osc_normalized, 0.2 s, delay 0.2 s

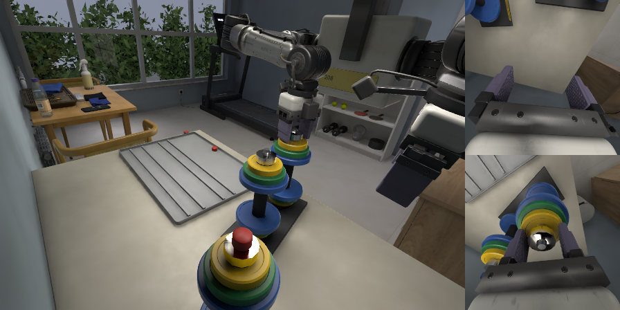R 481 82 244, 0 0 -100, -96 28 0, 54. L 607 348 309, 2 -17 -99, -99 -14 0, 94. Base. Camera 977 397 479, -59 -65 -48, -76 65 6

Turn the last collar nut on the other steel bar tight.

[-0.002, 0.000, 0.000, 0.001, 0.001, 0.638, -0.16, 0.000, 0.000, 0.000, 0.000, 0.000, 0.000, -1.00, 0.000, 0.000, 0.000]
